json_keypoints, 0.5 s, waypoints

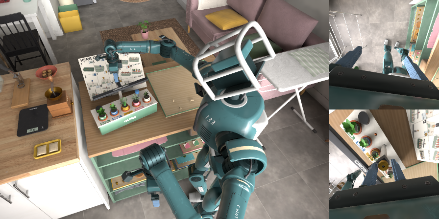R 541 -462 309, 2 -2 -100, 7 -100 2, 36. L 339 250 397, 0 0 -100, 0 -100 0, 110. Base. Camera 319 583 1174, -3 -66 -75, -100 7 -2
{"right": {"points": [539.2, -460.5, 428.6, 539.6, -434.5, 308.2, 543.2, -490.2, 309.1]}, "left": {"points": [339.4, 250.0, 516.6, 339.5, 185.0, 396.6, 339.4, 315.0, 396.6]}, "base": [0.0, 0.0, 0.000]}

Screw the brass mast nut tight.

{"right": {"points": [539.2, -459.9, 428.7, 517.1, -449.8, 308.0, 566.9, -474.9, 309.6]}}
